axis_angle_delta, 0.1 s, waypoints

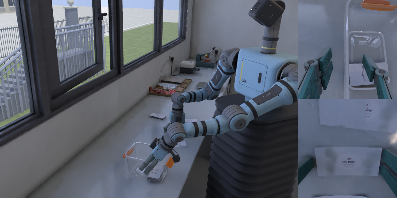R 260 -349 4, 0 0 -100, -95 32 0, 111. L 586 -23 91, 32 -45 -83, -71 -70 11, 54. Camera 1015 937 792, -38 -85 -35, -91 40 2

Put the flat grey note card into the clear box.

right position: 0.0 -0.1 0.1; rotation: -0.88 -0.33 -0.35 0.2; gripper: 10.2
left position: 0.0 -0.1 0.0; rotation: 0.72 0.54 0.44 0.4; gripper: 1.4
